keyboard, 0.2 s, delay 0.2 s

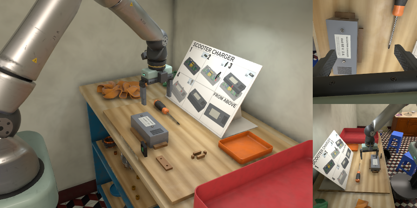R 4 449 939, 0 100 0, 80 0 60, 110. Camera 1391, 0 45 89, 100 -1 0

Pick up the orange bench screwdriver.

> d1 f3 w8 e1 x40
